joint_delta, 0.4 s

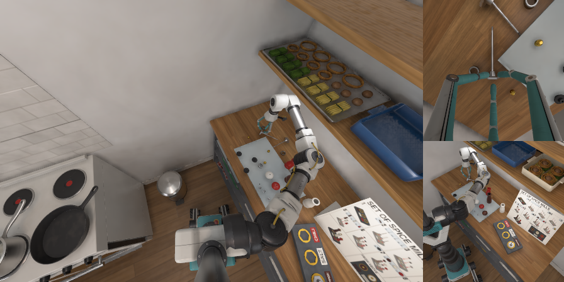R joints 78 52 -66 55 -105 95 61, 645 -454 69, 0 -1 -100, -50 87 -1, 26, tips 0 -18 199, 16 9 199, -19 11 200. Torso joints 363. Base. Camera 70 -16 1011, 48 -4 -88, -10 -100 0

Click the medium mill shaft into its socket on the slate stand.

R488546495525517490240514t500492500i506504500m496502499 B500500500
